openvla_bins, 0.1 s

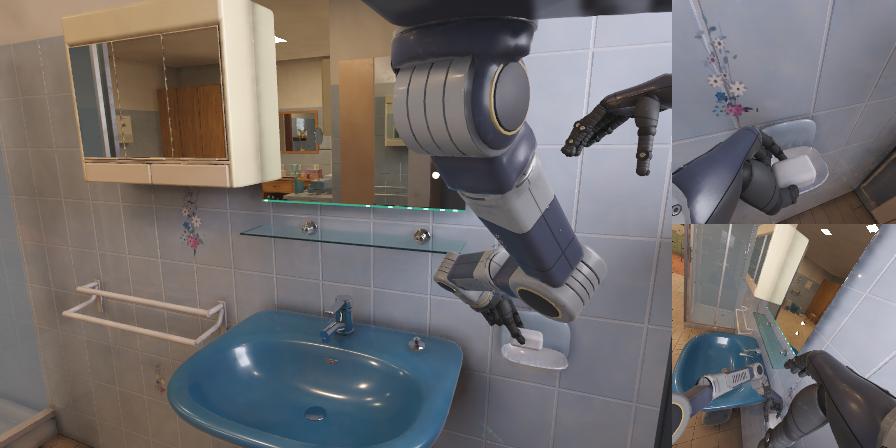R 420 -105 663, -30 92 27, -49 -39 78, 96, tips 15 -12 123, 21 106 124, 4 106 125, -13 107 122, -28 104 102. L 410 242 940, 55 84 -6, -40 20 -89, 21, tips 14 -22 124, 15 -71 125, 6 -45 63, -10 -43 56, -22 -42 51. Camera 1352, -2 -98 -21

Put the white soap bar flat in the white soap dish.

128 128 128 128 128 128 255 128 128 128 128 128 128 128 128 128 128 128 128 128 128 128 135 137 134 128 128 128 16 128 128 128 128 128 128 128 128 128 128 128 128 128 128 128
